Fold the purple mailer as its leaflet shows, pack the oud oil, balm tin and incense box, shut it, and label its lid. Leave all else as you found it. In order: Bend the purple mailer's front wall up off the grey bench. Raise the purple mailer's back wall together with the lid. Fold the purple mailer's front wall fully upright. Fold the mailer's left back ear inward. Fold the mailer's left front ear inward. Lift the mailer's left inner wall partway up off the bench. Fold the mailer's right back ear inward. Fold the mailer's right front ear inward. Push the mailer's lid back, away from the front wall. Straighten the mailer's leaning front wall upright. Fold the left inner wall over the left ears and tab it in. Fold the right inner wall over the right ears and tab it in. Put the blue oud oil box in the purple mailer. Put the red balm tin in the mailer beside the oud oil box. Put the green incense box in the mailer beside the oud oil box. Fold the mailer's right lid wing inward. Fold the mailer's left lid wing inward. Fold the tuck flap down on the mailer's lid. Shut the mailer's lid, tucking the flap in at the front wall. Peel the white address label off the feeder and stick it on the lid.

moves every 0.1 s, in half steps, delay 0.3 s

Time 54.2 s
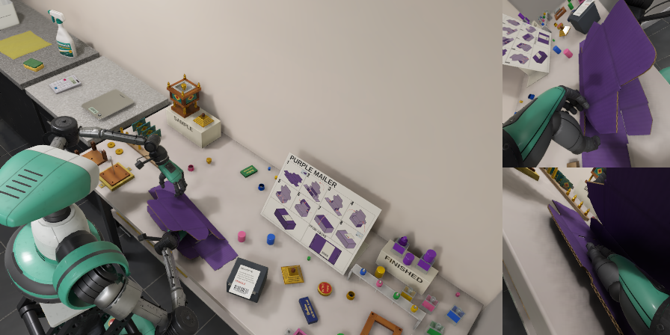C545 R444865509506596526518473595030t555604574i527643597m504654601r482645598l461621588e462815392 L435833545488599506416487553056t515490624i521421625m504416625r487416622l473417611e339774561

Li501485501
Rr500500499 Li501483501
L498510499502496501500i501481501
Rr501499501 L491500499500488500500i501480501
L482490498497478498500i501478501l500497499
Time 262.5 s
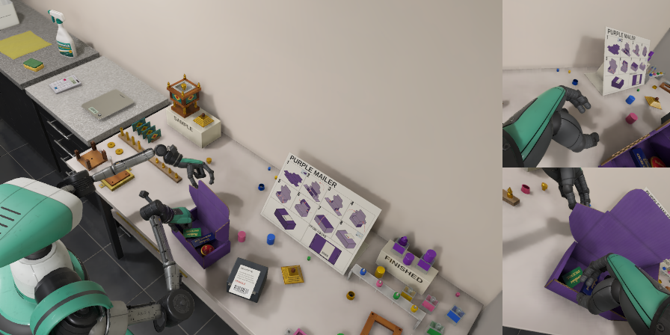C545 R450834495500600500579500562017t515531624i523563626m506563625r490540566l478539559e458807402 L470822545545561435418500443046t515484625i524422625m507423625r490460565l478461559e355805522

R500518500t500504500i500494500m500495500 L493502493
R500512500t500504500i500494500m500495500 L494502491
Rt500499500m500495500 L494502491
Rt500506498i499496498m500497498 L493502493500498500500
Rt502520492i497491495m499492495r500500497l501501498 L491502492t500502500i500498500m500498500
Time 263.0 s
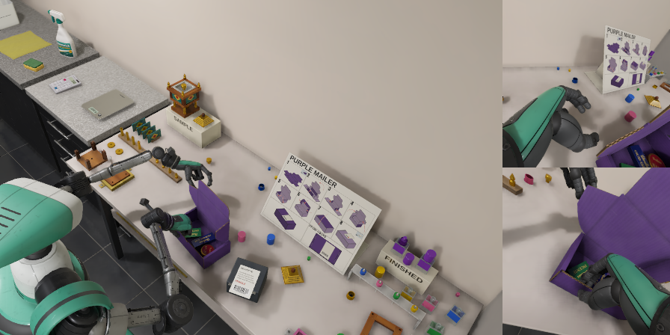C545 R450841495500600500578500563004t515536624i523555626m506556625r490540566l478539559e457810399 L468822543546561436418500442046t515484625i524422625m507423625r490460565l478461559e351806522

R498506499t504533484i496486492m499488492l501501497 L484502485
R500510500t505534483i496484492m499487492r500500497 L475502476i500499500
Rt505533483i498483492m498486492r500500497l501500498 L468502472e453502505
Rr500500497l501500498 L470504466
Ri495484492r500500497l500500498 L476506463
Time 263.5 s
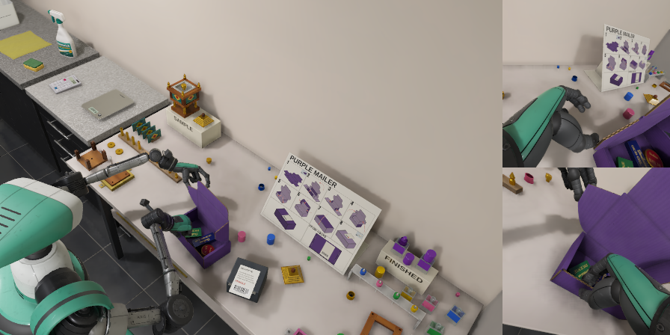C545 R450842495500600500578500563000t515540623i521551625m507552624r490540563l479540557e457811399 L465823540546562436419500441049t515485625i524421625m507421625r490460565l478461559e347808522

Rr500500497l500500498 L485508457
R500508500 L497506457t501504500
Rr500501497l500501498 L505504460t501505500
L507502476t501506500
hold
